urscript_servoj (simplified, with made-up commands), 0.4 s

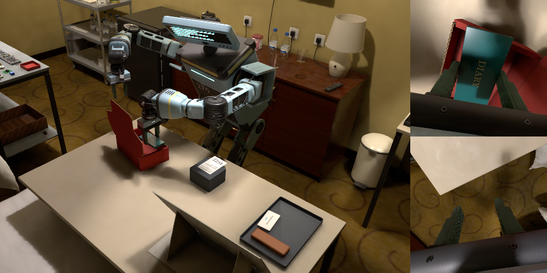R joints 145 62 -112 114 -78 87 -35, 457 -318 183, 1 0 -100, 100 -10 1, 50. L joints 122 18 -96 88 95 -86 -17, 523 46 118, -1 0 -100, 100 6 -1, 57. Torso joints 397. Base. Camera 1335 1268 1109, -57 -60 -56, -74 67 3
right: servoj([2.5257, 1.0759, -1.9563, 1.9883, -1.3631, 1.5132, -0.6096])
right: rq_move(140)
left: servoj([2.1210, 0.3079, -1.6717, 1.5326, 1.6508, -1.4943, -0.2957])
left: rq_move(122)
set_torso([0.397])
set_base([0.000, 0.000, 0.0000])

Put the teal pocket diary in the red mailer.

right: servoj([2.5229, 1.0743, -1.9578, 1.9881, -1.3637, 1.5111, -0.6084])
left: servoj([1.9900, 0.1139, -1.7190, 1.3375, 1.5565, -1.3999, -0.4243])
left: rq_move(145)
set_base([0.000, 0.000, -0.0003])
